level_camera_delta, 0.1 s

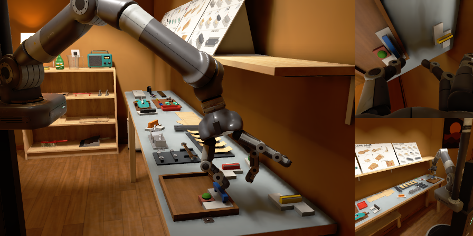R 150 333 746, 31 92 -22, 92 -35 -16, 40, tips 0 -33 176, 30 122 160, 0 30 178, -30 125 157. Base. Camera 419, 0 24 97, 100 -1 0

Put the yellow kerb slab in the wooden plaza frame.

R521498501517522486501t500500500i500504496m500500500r500500500 B500500500
